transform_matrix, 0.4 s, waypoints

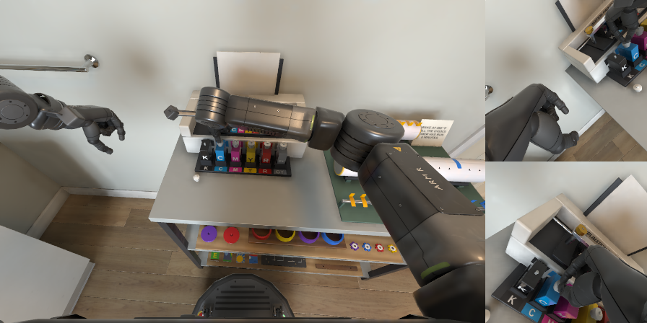R 533 80 120, 2 0 -100, 100 1 2, 0, tips 15 39 123, 17 53 124, 6 44 67, -10 41 60, -21 40 54. L 441 343 191, 0 -1 -100, -96 26 -1, 21, tips 15 -22 124, 15 -72 126, 7 -44 74, -10 -40 66, -21 -39 59. Base. Head 0 50. Camera 79 3 565, 62 0 -78, 0 -100 0
right matrix: -0.007 1.000 0.017 0.533 1.000 0.007 -0.001 0.080 -0.001 0.017 -1.000 0.120; gripper: 0.000; thumb: 0.015 0.039 0.123; index: 0.017 0.053 0.124; middle: 0.006 0.044 0.067; ring: -0.010 0.041 0.060; little: -0.021 0.040 0.054
left matrix: -0.265 -0.964 0.003 0.441 -0.964 0.265 -0.008 0.343 0.007 -0.005 -1.000 0.191; gripper: 0.021; thumb: 0.015 -0.022 0.124; index: 0.015 -0.072 0.126; middle: 0.007 -0.044 0.074; ring: -0.010 -0.040 0.066; little: -0.021 -0.039 0.059
base: 0.000 0.000 0.000
head: 0.001 0.873

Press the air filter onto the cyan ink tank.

right matrix: -0.042 0.999 0.017 0.533 0.999 0.042 -0.001 0.079 -0.002 0.017 -1.000 0.128; thumb: 0.015 0.039 0.124; index: 0.017 0.052 0.123; middle: 0.006 0.044 0.068
left matrix: -0.265 -0.964 0.004 0.442 -0.964 0.265 -0.008 0.343 0.007 -0.006 -1.000 0.191; thumb: 0.016 -0.022 0.125; index: 0.015 -0.071 0.126; ring: -0.010 -0.041 0.065; little: -0.022 -0.039 0.060
